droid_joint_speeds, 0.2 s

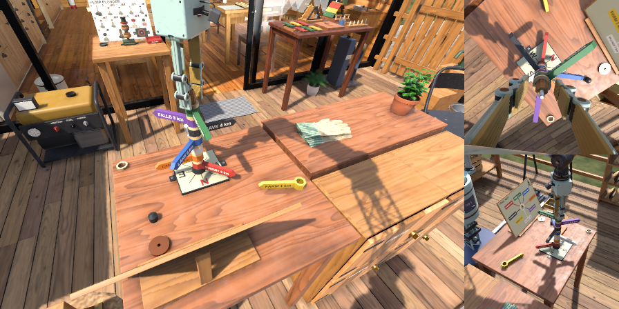R joints 0 42 81 1 57 -45, 920 7 312, 0 1 -100, -71 70 0, 56. Torso joints 148. Base. Camera 350 144 617, 66 -32 -68, -41 -91 3

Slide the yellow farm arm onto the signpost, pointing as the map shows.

[0.00, -0.07, -0.10, 0.00, 0.18, -0.04, 0.68, 0.000, 0.000, 0.000, 0.00]
